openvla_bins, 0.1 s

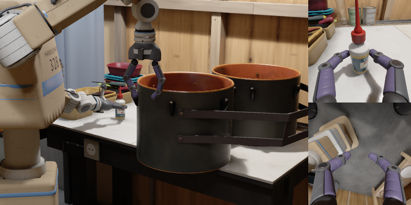R -27 -24 1453, -1 97 24, 96 8 -28, 39, tips 0 -28 146, 0 28 147. L -151 15 2227, 58 6 81, 80 16 -58, 41, tips 0 29 146, 0 -29 146. Camera 628, 1 -97 -25

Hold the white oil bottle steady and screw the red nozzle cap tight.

128 128 128 128 128 128 81 128 128 128 128 128 128 128 127 127 128 128 128 50 128 130 128 128 126 128
